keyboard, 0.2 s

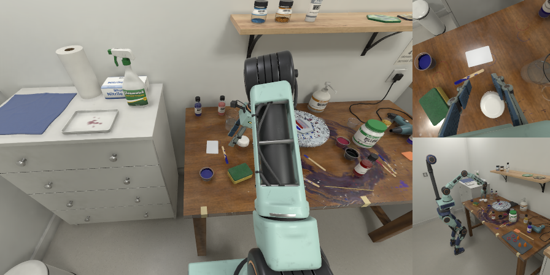R 126 629 628, -37 93 2, 4 -1 100, 56. Base. Head -4 45. Camera 706, 0 71 71, 100 0 0

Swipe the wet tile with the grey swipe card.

> a7 f3 w1
